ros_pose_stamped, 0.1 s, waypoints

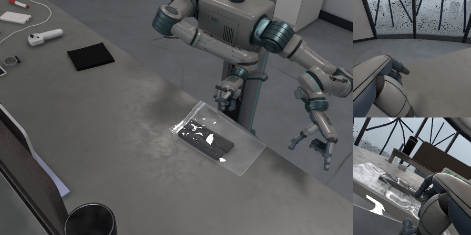R 380 212 18, 56 19 -81, 82 -3 56, 24, tips 16 18 106, 17 78 106, 7 36 87, -9 31 79, -18 32 70. L 463 550 105, 57 -4 -82, -14 -99 -4, 64, tips 15 10 122, 16 -103 119, 6 -36 87, -8 -31 78, -18 -32 71. Camera 1231 681 908, -55 -46 -70, -65 76 2
right_pose: {position: {x: 0.3803, y: 0.2117, z: 0.0181}, orientation: {x: 0.662, y: 0.682, z: 0.277, w: 0.141}}
right_gripper: {position: 0.0240}
right_thumb: {thumb_x: 0.0163, thumb_y: 0.0183, thumb_z: 0.1063}
right_index: {index_x: 0.0166, index_y: 0.0784, index_z: 0.1056}
right_middle: {middle_x: 0.0066, middle_y: 0.0363, middle_z: 0.0870}
right_ring: {ring_x: -0.0087, ring_y: 0.0315, ring_z: 0.0786}
right_little: {little_x: -0.0179, little_y: 0.0318, little_z: 0.0701}
left_pose: {position: {x: 0.4632, y: 0.5498, z: 0.1054}, orientation: {x: 0.951, y: -0.072, z: 0.302, w: 0.001}}
left_gripper: {position: 0.0643}
left_thumb: {thumb_x: 0.0152, thumb_y: 0.0097, thumb_z: 0.1221}
left_index: {index_x: 0.0157, index_y: -0.1032, index_z: 0.1186}
left_middle: {middle_x: 0.0063, middle_y: -0.0360, middle_z: 0.0872}
left_ring: {ring_x: -0.0083, ring_y: -0.0311, ring_z: 0.0778}
left_little: {little_x: -0.0184, little_y: -0.0320, little_z: 0.0706}

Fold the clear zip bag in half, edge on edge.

right_pose: {position: {x: 0.3809, y: 0.2187, z: 0.0081}, orientation: {x: 0.663, y: 0.682, z: 0.278, w: 0.136}}
right_thumb: {thumb_x: 0.0164, thumb_y: 0.0181, thumb_z: 0.1063}
right_index: {index_x: 0.0166, index_y: 0.0785, index_z: 0.1056}
right_middle: {middle_x: 0.0066, middle_y: 0.0364, middle_z: 0.0872}
right_ring: {ring_x: -0.0087, ring_y: 0.0313, ring_z: 0.0781}
right_little: {little_x: -0.0177, little_y: 0.0320, little_z: 0.0707}
left_pose: {position: {x: 0.4634, y: 0.5496, z: 0.1066}, orientation: {x: 0.951, y: -0.072, z: 0.302, w: 0.001}}
left_gripper: {position: 0.0630}
left_thumb: {thumb_x: 0.0153, thumb_y: 0.0097, thumb_z: 0.1221}
left_index: {index_x: 0.0152, index_y: -0.1026, index_z: 0.1189}
left_middle: {middle_x: 0.0062, middle_y: -0.0362, middle_z: 0.0866}
left_ring: {ring_x: -0.0085, ring_y: -0.0312, ring_z: 0.0772}
left_little: {little_x: -0.0182, little_y: -0.0330, little_z: 0.0705}
